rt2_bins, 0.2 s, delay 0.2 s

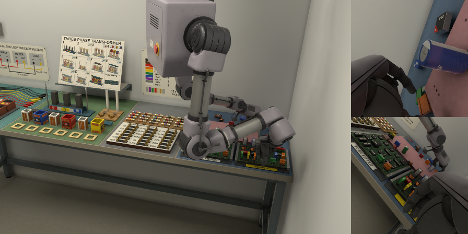R 328 -173 109, 3 6 -100, 22 97 6, 26, tips 14 26 124, 22 67 125, 5 67 125, -11 40 66, -27 37 59. L 592 316 17, 49 39 -78, -79 58 -20, 21, tips 15 -21 124, 23 -71 126, 5 -43 74, -11 -40 66, -27 -38 60. Base. Camera -386 -1199 844, 28 86 -42, 95 -30 3

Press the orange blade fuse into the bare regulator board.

0 128 128 128 128 128 128 186 128 128 128 128 128 128 128 128 128 128 128 128 128 128 128 129 128 127 128 128 128 199 128 128 128 128 128 128 128 128 128 128 128 128 128 128 128 128 128 128
